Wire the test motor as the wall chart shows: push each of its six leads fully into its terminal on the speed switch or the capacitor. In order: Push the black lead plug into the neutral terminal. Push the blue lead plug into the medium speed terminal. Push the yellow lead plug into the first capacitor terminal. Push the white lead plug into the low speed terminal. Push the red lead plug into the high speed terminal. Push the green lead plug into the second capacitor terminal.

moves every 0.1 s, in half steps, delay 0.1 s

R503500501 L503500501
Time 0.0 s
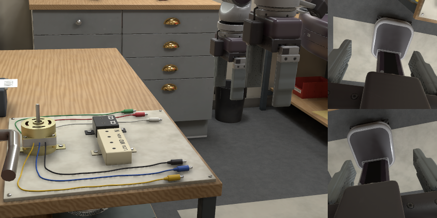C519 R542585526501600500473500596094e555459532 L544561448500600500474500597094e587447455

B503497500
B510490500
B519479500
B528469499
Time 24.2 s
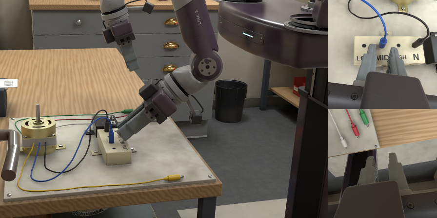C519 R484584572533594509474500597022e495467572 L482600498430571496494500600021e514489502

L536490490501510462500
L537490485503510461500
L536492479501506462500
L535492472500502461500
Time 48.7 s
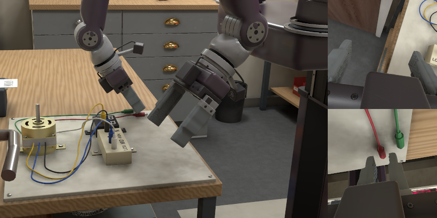C519 R489609559555582514475500597022e480497558 L503583456441576474459500591094e527471466

R504514502
hold
R503504501
R503504501498500501478
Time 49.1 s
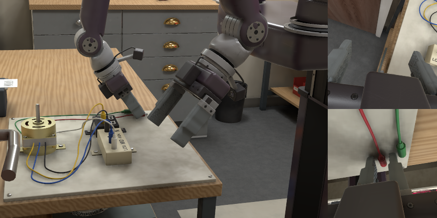C519 R489611559555583514475500597022e479498558 L503583456441576474459500591094e527471466

hold
R504504500500500500500
hold
hold
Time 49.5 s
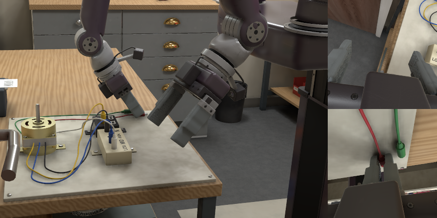C519 R489611559555583514475500597010e479498558 L503583456441576474459500591094e527471466

hold
R502488499496500509500
R501474497495498519500
R499458491493494527500
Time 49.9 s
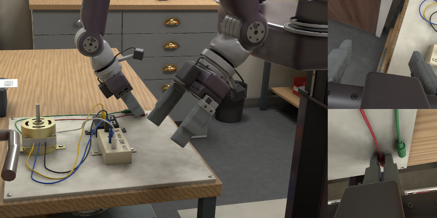C519 R489610558551585513475500597010e481493558 L503583456441576474459500591094e527471466

R496450486491490531500
R493450481490488534500
R493454476489484532500
R492458470488482530500
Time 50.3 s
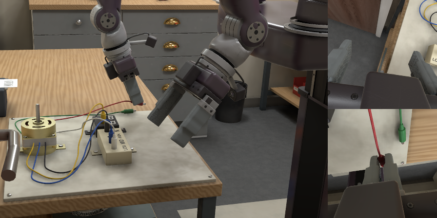C519 R488600555529595510468500595010e489476555 L503583456441576474459500591094e527471466

R490462464488482530500
R490468459486484531500
R490470455483486531500
R489474451483486531500
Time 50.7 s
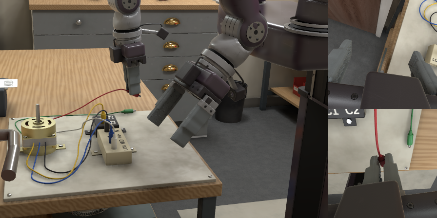C519 R485593547506600503456500590010e497466552 L503583456441576474459500591094e527471466

R487478447482486532500
R490484443482486532500
R492488440482486532500
R494492439481486530500
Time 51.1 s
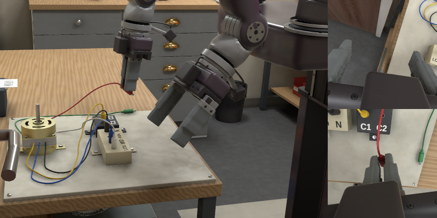C519 R482588536484598490447500585010e503463547 L503583456441576474459500591094e527471466

R493496437478488529500
R494502436476492530500
R494508436476498530500
R495514438476506530500
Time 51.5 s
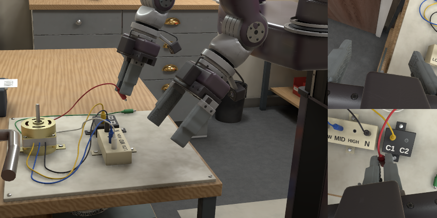C519 R480588523464590475441499581010e506468539 L503583456441576474459500591094e527471466

R494518443476510530500
R495522449479512531500
R495526456479514531500
R492530463480516533500
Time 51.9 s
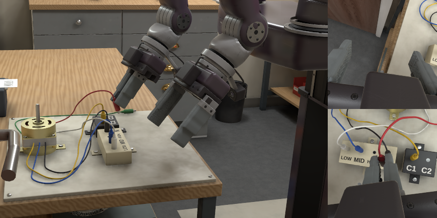C519 R478591511444575465447500585010e509481526 L503583456441576474459500591094e527471466

R490530471482514532500
R492526482485508525500
R495520491490504518500
R499512498
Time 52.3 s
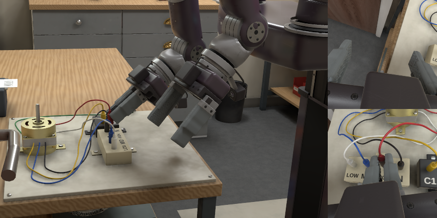C519 R475596505428558463454500589010e513496518 L503583456441576474459500591094e527471466

hold
hold
hold
hold
R502510503498500501500
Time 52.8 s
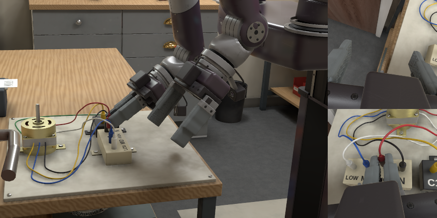C519 R475597505426556462454500589010e513497517 L503583456441576474459500591094e527471466

R504518502
R504518502
R504514502
R501512502
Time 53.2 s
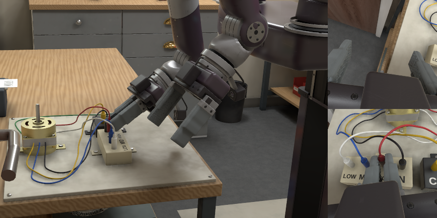C519 R475600505426555462454500589010e513501517 L503583456441576474459500591094e527471466

R501512502
R502514503
R502516503
R502520503
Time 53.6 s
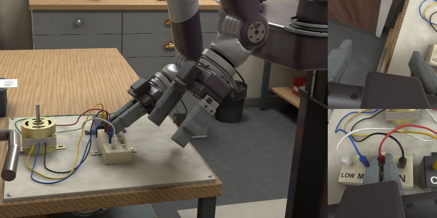C519 R475602505425554461454500589010e513504517 L503583456441576474459500591094e526471466

R502520503
R502514503
hold
hold
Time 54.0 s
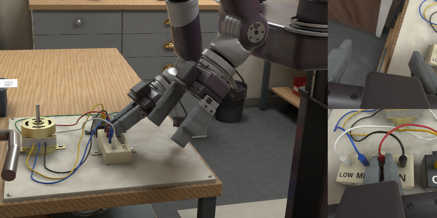C519 R475603505425554461454500589010e513505516 L503583456441576474459500591094e526471466

R504506502
R504500502
R504498502
hold
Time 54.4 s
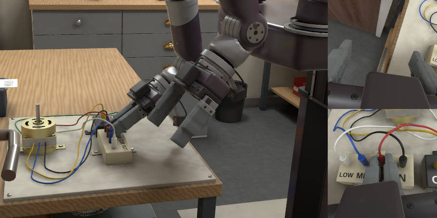C519 R475603505426556462454500589010e513504517 L503583456441576474459500591094e527471466

hold
R505498504500500500511
hold
hold
hold
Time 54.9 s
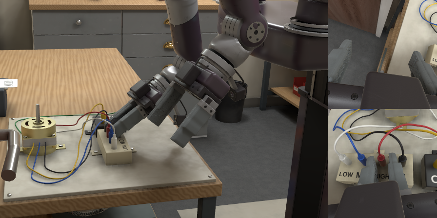C519 R475603506426556462454500589021e513503517 L503583456441576474459500591094e527471466

R505500504502498496500
R514496508507498489500
R523492514511496479500
R528488520514490473500
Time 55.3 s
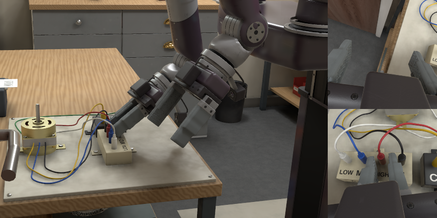C519 R477602506430561463453500588021e513498518 L503583456441576474459500591094e527471466

R529488525518486468500
R526490529519484470500
R521490536519482470500
R517490541521482469500
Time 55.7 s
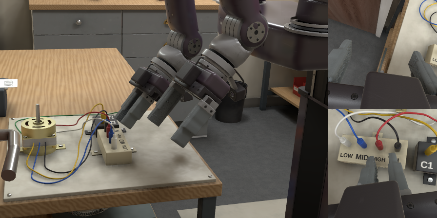C519 R483600512448578466445500583021e508485526 L503583456441576474459500591094e527471466

R512490548524486470500
R509492558524492470500
R505492562524498470500
R501494569524506470500
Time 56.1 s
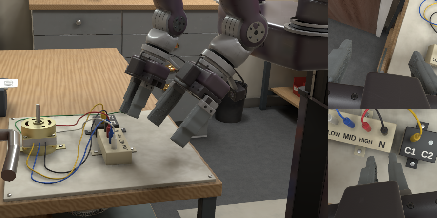C519 R485597522469592476438500578021e503474537 L503583456441576474459500591094e527471466

R498496571524512470500
R495498570521518469500
R494500569519522470500
R494504569519522470500
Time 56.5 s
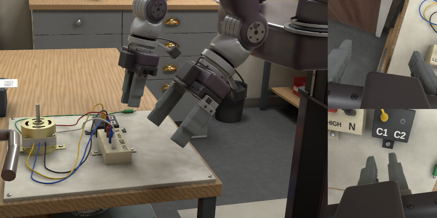C519 R484596536488599492445501584021e498470546 L503583456441576474459500591094e527471466

R494506569518522471500
R493506567517522469500
R495508566515522470500
R497512562514520469500
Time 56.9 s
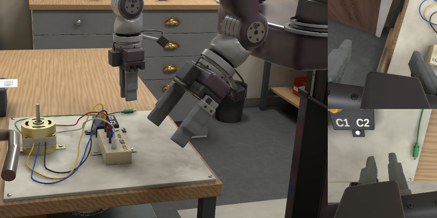C519 R483597549509599504459501591021e492473555 L503583456441576474459500591094e527471466

R497514558515516466500
R498518552515510466500
R501522544515504466500
R503526533514498464500
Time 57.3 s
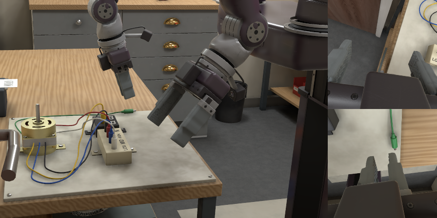C519 R482600560534594511468500595021e484482561 L503583456441576474459500591094e527471466

R504524523511496468500
R504520511509496476500
R505512504506498487500
hold
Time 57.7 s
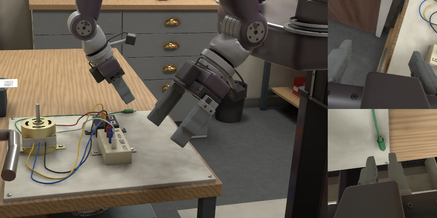C519 R482604564552583518466500594021e480493561 L503583456441576474459500591094e527471466

hold
hold
R499514503
R498526504
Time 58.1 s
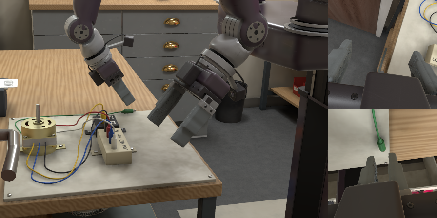C519 R482605564553583519466500594021e480494561 L503583456441576474459500591094e527471466

R499530503500498500500
R501528502
R503522501
R503514501
